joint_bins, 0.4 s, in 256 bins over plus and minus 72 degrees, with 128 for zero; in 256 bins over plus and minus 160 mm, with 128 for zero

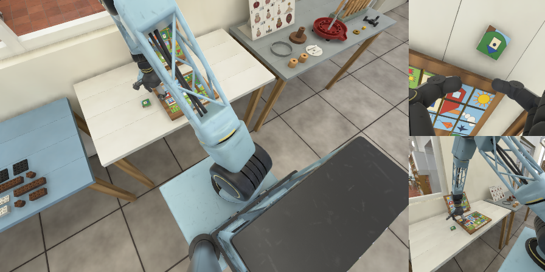R joints -16 37 -17 111 22 32 -35, 687 37 50, 5 2 -100, 94 33 5, 47, tips 0 -36 158, 30 125 157, 0 34 161, -30 124 157. Torso joints 472. Camera -7 168 803, 38 -25 -89, -55 -84 0

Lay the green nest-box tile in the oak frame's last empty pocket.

110 134 116 124 139 131 169 80 128 128 128 128 128 128 128 128 128 128 128 128 128
